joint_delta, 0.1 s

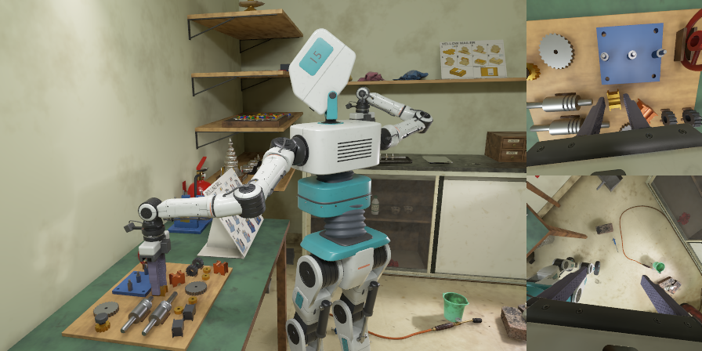R joints 168 83 -135 118 -66 115 -143, 300 -399 339, 0 0 -100, 0 -100 0, 128. L joints 114 134 -110 81 -106 85 3, 43 717 38, 0 0 -100, 79 -61 0, 44. Torso joints 390. Base. Camera -1046 962 659, 84 -49 -24, -51 -86 -2

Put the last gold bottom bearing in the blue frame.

R501500500499501501500500 L512503484494493488497500 B500500500
